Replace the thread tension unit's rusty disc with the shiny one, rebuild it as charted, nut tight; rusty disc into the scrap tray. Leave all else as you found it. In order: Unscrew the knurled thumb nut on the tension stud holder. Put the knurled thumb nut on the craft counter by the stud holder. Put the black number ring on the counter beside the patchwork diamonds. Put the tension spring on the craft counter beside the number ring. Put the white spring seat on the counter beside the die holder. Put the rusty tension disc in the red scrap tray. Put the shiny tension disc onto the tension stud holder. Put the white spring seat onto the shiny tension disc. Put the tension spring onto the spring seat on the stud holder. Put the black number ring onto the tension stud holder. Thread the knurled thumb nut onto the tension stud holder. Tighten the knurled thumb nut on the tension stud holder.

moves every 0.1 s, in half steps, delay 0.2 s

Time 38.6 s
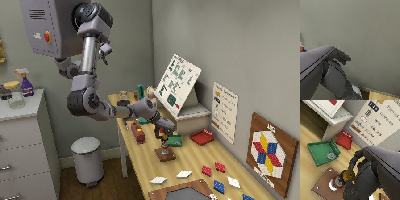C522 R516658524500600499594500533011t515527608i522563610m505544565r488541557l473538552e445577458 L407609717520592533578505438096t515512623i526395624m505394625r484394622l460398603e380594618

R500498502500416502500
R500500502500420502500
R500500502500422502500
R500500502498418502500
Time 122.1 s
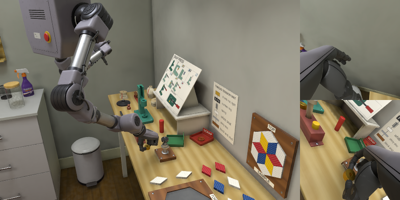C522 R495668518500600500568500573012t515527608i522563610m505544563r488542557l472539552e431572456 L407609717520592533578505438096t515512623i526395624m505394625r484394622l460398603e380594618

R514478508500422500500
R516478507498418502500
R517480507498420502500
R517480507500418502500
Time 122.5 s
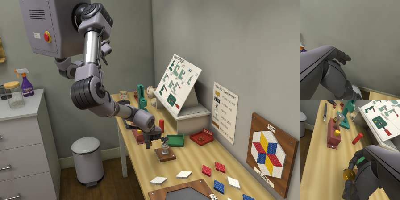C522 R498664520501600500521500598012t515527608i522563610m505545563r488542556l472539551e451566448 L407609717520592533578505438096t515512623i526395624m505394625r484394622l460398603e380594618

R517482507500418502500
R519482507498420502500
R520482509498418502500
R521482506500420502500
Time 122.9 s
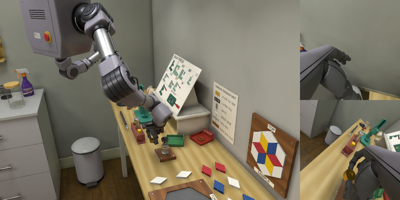C522 R501661521501600500469500595012t515527608i522563610m505545563r488542556l472539551e476559448 L408609717520592533578505438096t515512623i526395624m505394625r484394622l460398603e380594618

R523482506500418502500
R528482507498418500500
R530484509498422500500
R534486508496434501500
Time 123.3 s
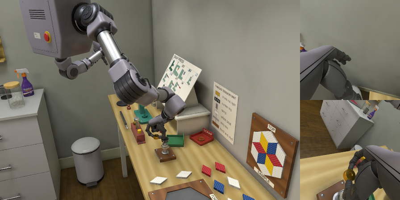C522 R506656523500600501416500554012t515527608i522563610m505545563r488542556l472539551e485565456 L407609717520592533578505438096t515512623i526395624m505394625r484394622l460398603e380594618

R538490508496444501500
R532504507498462500500
R519516503498482498500
R508516501498494498500
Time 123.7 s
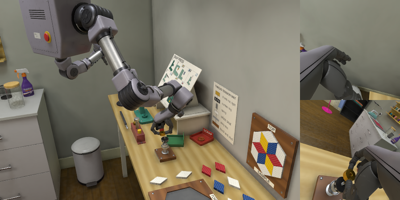C522 R512653525500600501401500515012t515527608i522563610m505545563r488542556l472539551e486577470 L407609717520592533578505438096t515512623i526395624m505394625r484394622l460398603e380594618

hold
hold
hold
R498504500498500500500
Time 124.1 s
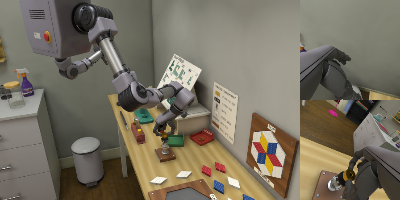C522 R515656525500600501400500506012t515527608i522563610m505545563r488542556l472539551e485582475 L407609717520592533578505438096t515512623i526395624m505394625r484394622l460398603e380594618

R498508500
R500510502
R502510500
R502510500
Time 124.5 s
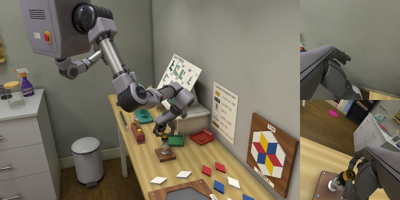C522 R514657525500600500400500506012t515527608i522563610m505545563r488542556l472539551e484583476 L407609717520592533578505438096t515512623i526395624m505394625r484394622l460398603e380594618

R498510500
hold
hold
R498504500500512500500t502509497i499490496r500501500l500501500
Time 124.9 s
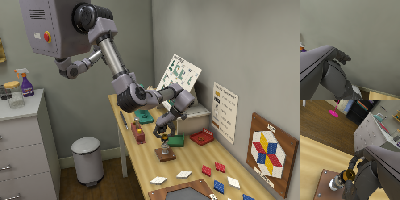C522 R515658525500600500400500506012t515527608i522563609m505545563r488542556l472539551e484584477 L407609717520592533578505438096t515512623i526395624m505394625r484394622l460398603e380594618

R500502502500526500500t503512495i499488494
R500502500500544500500t502513495
R502504500500560500500
R502502500500582500500i499487494r500500499
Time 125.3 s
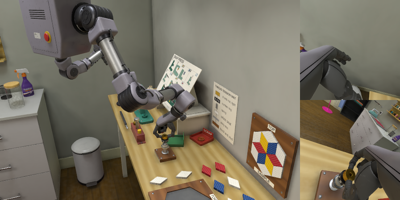C522 R515659526500600499402500519012t516527608i522563609m505545563r488543556l472540551e485582475 L407609717520592533578505438096t515512623i526395624m505394625r484394622l460398603e380594618

R502502500500598498500
R504504499502606498500
R504504497502606500500
R504504497500604500500
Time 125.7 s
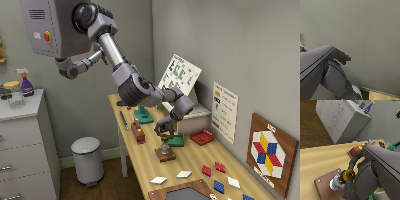C522 R516659525500600499431501572012t515527608i522563609m505545563r488543555l472540551e488570462 L408609717520592533578505438096t515512623i526395624m505394625r484394622l460398603e380594618

R501504496500596498500
R501504496500592498500
R501504496502586500500
R499502496502582498500
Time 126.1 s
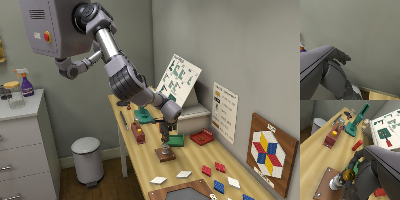C522 R516659525500600499498501600012t516527608i522563609m505545563r488543555l472540551e483560451 L407609717520592533578505438096t515512623i526395624m505394625r484394622l460398603e380594618

R499502496500582498500
R499502496500582500500
R499504496500590500500
R497504496500598498500
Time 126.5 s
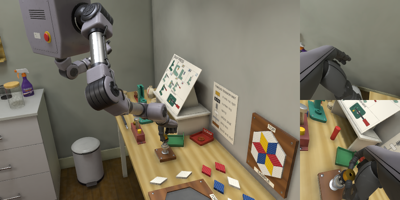C522 R516659524499600500555500583012t515527608i522563609m505545563r488543555l472540551e462567450 L407609717520592533578505438096t515512623i526395624m505394625r484394622l460398603e380594618

R497504496498602498500
R497504496498608498500
R495502497500610500500
R495502497500610500500
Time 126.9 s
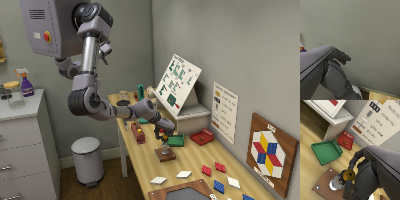C522 R516659524499600500596500527012t515527608i522563609m505545563r488543555l472540551e444578459 L407609717520592533578505438096t515512623i526395624m505394625r484394622l460398603e380594618

R496504499498608500500
R496504499498606500500
R496502501498608500500
R496502501498606500500
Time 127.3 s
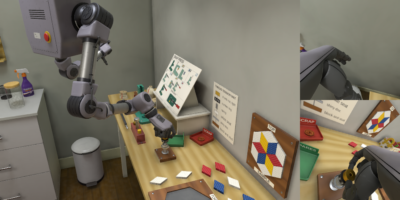C522 R515659523500600501586500449012t515527608i522563609m505545563r488543555l472540551e435590479 L407609717520592533578505438096t515512623i526395624m505394625r484394622l460398603e380594618

R496502501498600500500
R496502503500592502500
R496502501500566502500
R498502500498532502500
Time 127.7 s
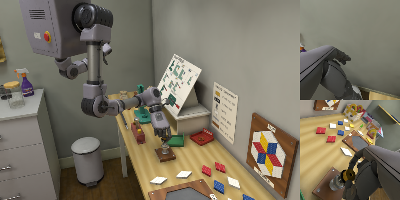C522 R515659524501600500528500404012t515527608i522563610m505545563r488543555l472540551e443598495 L407609717520592533578505438096t515512623i526395624m505394625r484394622l460398603e380594618

hold
hold
R498502500500498500500t502510496i499490495
R498502500500494500500t501503499i500496499
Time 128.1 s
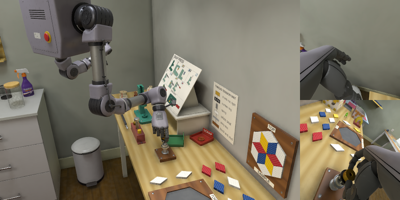C522 R514659524500600500506500400012t515527608i522563610m505545563r488543555l472540551e450599499 L408609717520592533578505438096t515512623i526395624m505394625r484394622l460398603e380594618

R500502498500492500500t500499500i500500501
R500502498502488500500i500501500
R500502498502468500500t500499500
R500502498500444500500t500499500i500501500
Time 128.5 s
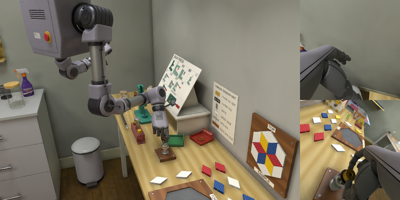C522 R514659524500600500509499400013t515526608i522563610m505545563r488543555l472540551e449599499 L407609717520592533578505438096t515512623i526395624m505394625r484394622l460398603e380594618

R502502498500418500500t499497500i500503500
R504500497500400500500t500494500i501507500m500499503r500499503l500499502
R504498497500394500500t500496500i501507499m500499506r500497506l500499504
R504498499500394500500t500499500i500503499m500500506r500498507l500499504
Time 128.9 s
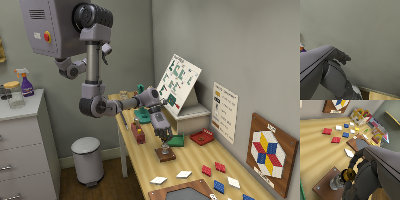C522 R515659524500600500555500416017t515523608i523566610m505545563r488543555l472540551e441597494 L407609717520592533578505438096t515512623i526395624m505394625r484394622l460398603e380594618

R504498499502392498500t500502500m500500506r500499506l500499505
R504498499502388498500i500499500m500500506r500500504l500499504
R504498501502390500500r500500503l500499504
R505498503502394500500l500499502
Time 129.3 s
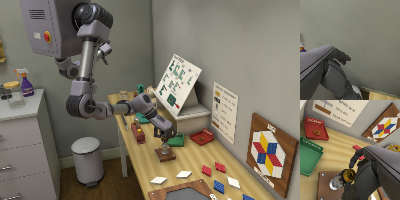C522 R516659523499600499595500470021t515521608i523571609m505544570r489541563l473539556e435589476 L407609717520592533578505438096t515512623i526395624m505394625r484394622l460398603e380594618

R503498504502392500500
R501498504502394502500
R503498506502400502500
R503496504502412500500
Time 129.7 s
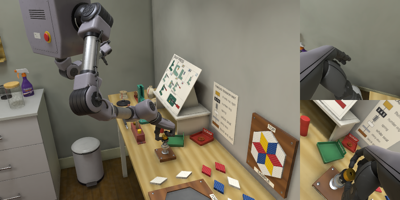C522 R516659524500600499583501556020t515522608i523570609m505544574r489541566l473538559e446576457 L407609717520592533578505438096t515512623i526395624m505394625r484394622l460398603e380594618

R501498504502418500500
R501500504500418502500
R501498504500418502500
R499496504500416502500
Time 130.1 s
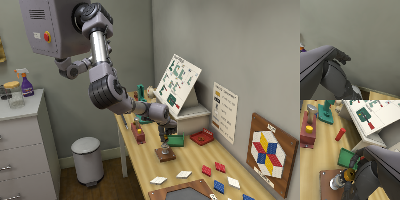C522 R516659524501600499538500592020t515522608i523570609m505544574r489541566l473538559e465566449 L407609717520592533578505438096t515512623i526395624m505394625r484394622l460398603e380594618

R497496505500410502500
R497496507500404502500
R497496505501396504500
R494496503501394504500
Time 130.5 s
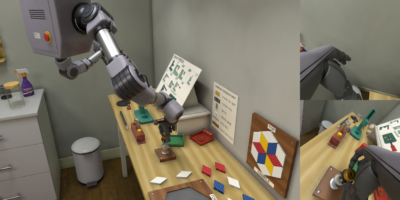C522 R516659525501600499469501595020t515522608i523570609m505544574r489541566l473538559e484560452 L407609717520592533578505438096t515512623i526395624m505394625r484394622l460398603e380594618

R494498503500390502500
R496498501498396502500
R498498500496408501500
R498498500498430500500
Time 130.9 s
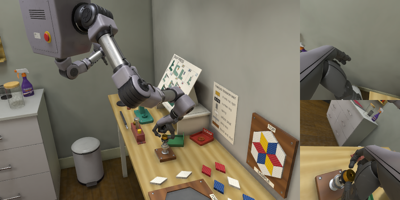C522 R515659526501600501411500546020t515522608i523570609m505544574r489541566l473538559e487573465 L407609717520592533578505438096t515512623i526395624m505394625r484394622l460398603e380594618

R498500500498464502500
hold
hold
hold
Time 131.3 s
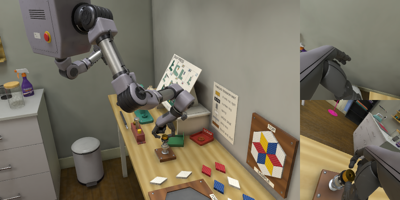C522 R515659525500600500400500506020t515522608i523570609m505544574r489541566l473538559e484583477 L407609717520592533578505438096t515512623i526395624m505394625r484394622l460398603e380594618

Rt501502500i500497500
R500500500500502498500t500504500i499496500
Ri499495500
R500500500500504500500t500502500i500495500
Rt500498500i499495500
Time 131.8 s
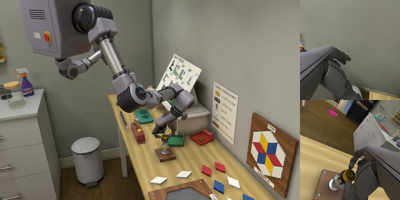C522 R515659525500600500400500507017t516524608i523568609m505544574r489541566l473538559e484584477 L407609717520592533578505438096t515512623i526395624m505394625r484394622l460398603e380594618

R500500500500508500500i499495500
R500500500500522500500t501502499i500498499
R502498500500542500500t501509498i500495497m500500497r500500498l500500498
R504500499500570500500t501513496i499490494r500500497
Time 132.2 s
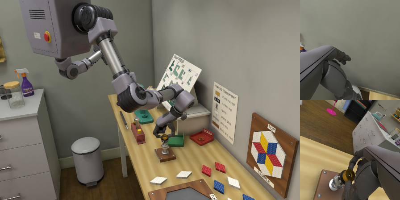C522 R515659526500600500401500510015t515523608i522563610m505544574r489541566l473538559e484583476 L407609717520592533578505438096t515512623i526395624m505394625r484394622l460398603e380594618

R504500499500594500500t501512496i499489494m500500497l500500497
R504500499502608500500t502513496i499487494m500500497r500500497
R504500499502610500500m500500497r500500497l500500498
R504500497502606500500m500500497l500500498
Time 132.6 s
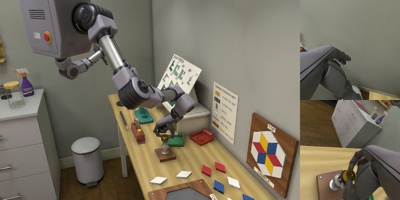C522 R515659526500600499412501547012t514526608i522562609m505544571r489541563l473538558e487573465 L407609717520592533578505438096t515512623i526395624m505394625r484394622l460398603e380594618

R503500495500604500500t503513495m500500497r500501497l500500498
R503500495500596498500
R501500496502588498500m500500497r500501497l500501498
R501500496502582498500
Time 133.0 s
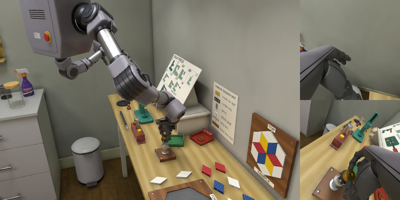C522 R516658525499600499480501598011t514527608i522562609m505544567r488541560l473538555e485560452 L407609717520592533578505438096t515512623i526395624m505394625r484394622l460398603e380594618

R501500496500582498500
R499500496500582498500m500501498r500501499l500501498
R499500496500586498500
R497500496500594498500
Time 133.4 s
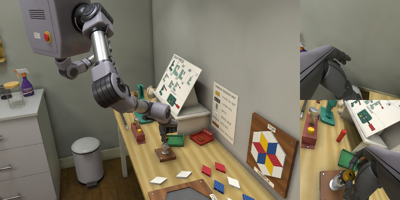C522 R516658525499600500535500594011t514527608i522563610m505544564r488542557l473538553e465566449 L407609717520592533578505438096t515512623i526395624m505394625r484394622l460398603e380594618

R497500496500600498500
R497500496500604498500
R497500496498608498500
R497500496498610500500
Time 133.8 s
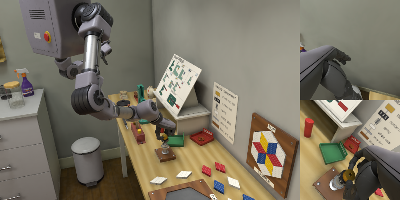C522 R516658524499600501590500544012t514527608i522562610m505545563r488543556l472539551e446576457 L407609717520592533578505438096t515512623i526395624m505394625r484394622l460398603e380594618

R496500499498610500500
R496500499498612500500
R496500499498612500500
R494500501498612500500
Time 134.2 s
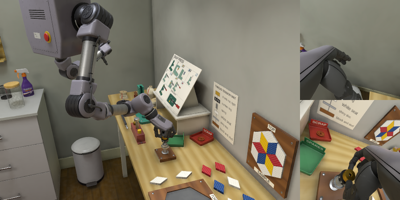C522 R516658523500600501597501477012t514527608i522562610m505545563r488543556l472539551e435589476 L407609717520592533578505438096t515512623i526395624m505394625r484394622l460398603e380594618

R494500501498606500500
R496500503498598502500
R496498503498576502500
R498498500498542502500
